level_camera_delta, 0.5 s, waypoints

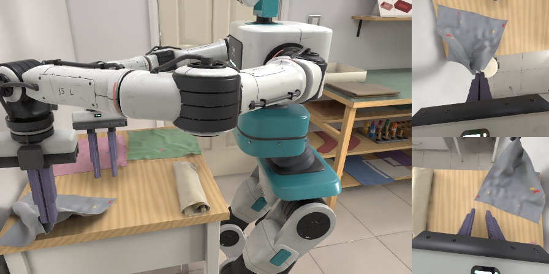R -264 417 689, 8 94 -34, -99 4 -12, 32. L -299 374 464, -5 100 -1, 97 5 25, 2. Base. Camera 1270, 0 41 91, 100 0 0

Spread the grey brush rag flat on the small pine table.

R511519451500507498498 L500500500500499500498 B500500500
